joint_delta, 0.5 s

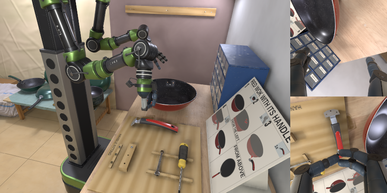R joints 2 8 110 -25 -108 -97, 522 -240 1023, 15 27 -95, 1 96 28, 0, tips 0 -7 130, 12 9 131, -12 5 130. L joints 9 -24 136 -14 -92 -52, 424 257 1037, 71 -20 -67, -40 68 -62, 126, tips 0 75 145, 12 -74 147, -12 -74 147. Torso joints 753. Base. Camera 720 -863 1439, -30 82 -49, 94 35 2

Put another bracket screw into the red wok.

R466513457760499645500t500503499i500495497m500500500 B500500500
